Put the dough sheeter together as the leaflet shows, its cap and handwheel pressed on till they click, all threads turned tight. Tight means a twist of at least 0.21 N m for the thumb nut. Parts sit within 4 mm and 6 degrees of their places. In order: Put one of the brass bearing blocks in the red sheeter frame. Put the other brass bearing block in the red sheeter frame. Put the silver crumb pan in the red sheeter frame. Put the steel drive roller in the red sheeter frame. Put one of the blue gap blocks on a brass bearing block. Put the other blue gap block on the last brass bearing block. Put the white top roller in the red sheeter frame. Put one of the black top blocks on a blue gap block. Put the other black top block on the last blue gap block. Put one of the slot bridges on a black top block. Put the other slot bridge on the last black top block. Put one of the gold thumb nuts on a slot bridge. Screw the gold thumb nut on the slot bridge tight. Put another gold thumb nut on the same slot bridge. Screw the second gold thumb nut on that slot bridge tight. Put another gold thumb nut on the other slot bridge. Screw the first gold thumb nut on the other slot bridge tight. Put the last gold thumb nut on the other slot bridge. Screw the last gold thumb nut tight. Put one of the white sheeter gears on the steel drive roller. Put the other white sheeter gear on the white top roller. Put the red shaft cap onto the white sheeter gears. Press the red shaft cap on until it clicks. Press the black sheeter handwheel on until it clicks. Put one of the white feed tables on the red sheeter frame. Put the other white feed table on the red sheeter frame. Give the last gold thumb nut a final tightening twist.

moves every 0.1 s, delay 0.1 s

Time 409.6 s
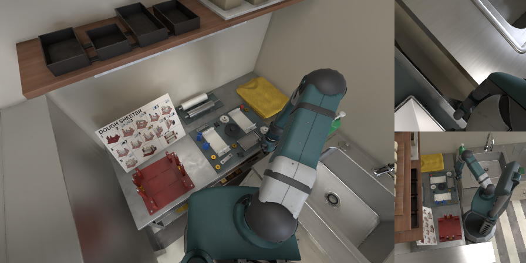C558 R592723366467579551545561435008t515530625i515563625m506543574e579579331

R504503497t500501500i500499500
hold
R499500500500500500500
hold
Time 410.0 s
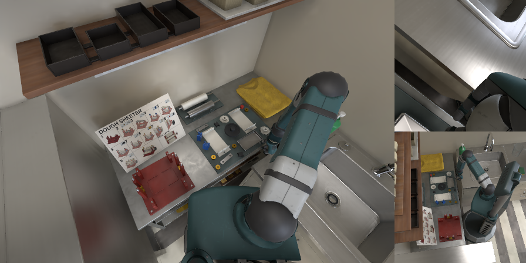C558 R594724365472580553538560430005t515532625i516561625m506543574e581581331

Rt500501500
R499501501
R496510506500498500500
R492520512500496500500
R490523515500495500500
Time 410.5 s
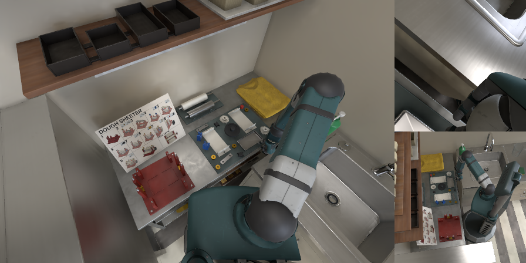C558 R593727367471580553539560430004t515533625i516561625m506543574e581583332

R490521514500495500500
R493515509
R496510506500499500500
hold
